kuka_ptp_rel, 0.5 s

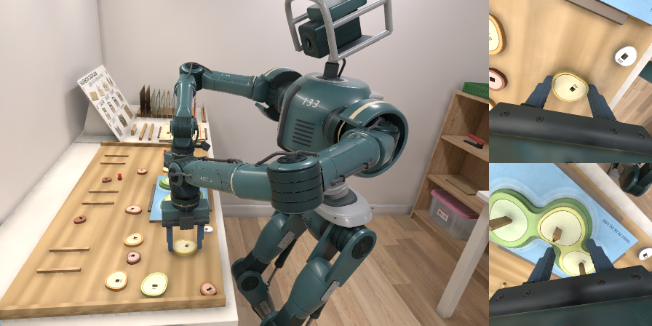R joints 96 36 -110 111 -91 73 -140, 409 -124 54, 0 0 -100, -57 82 0, 57. L joints 90 27 -108 96 88 -72 -29, 452 91 24, 0 0 -100, -99 16 0, 62. Torso joints 394. Base. Camera 618 745 574, -39 -82 -42, -92 39 9

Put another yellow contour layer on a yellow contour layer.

R: PTP_REL {A1 7.67, A2 16.99, A3 -0.01, A4 8.22, A5 4.05, A6 5.29, A7 10.59}
R: GRIP(75.1)
L: PTP_REL {A1 4.31, A2 -12.25, A3 4.29, A4 -4.81, A5 6.07, A6 -5.05, A7 -22.19}
L: GRIP(50.3)
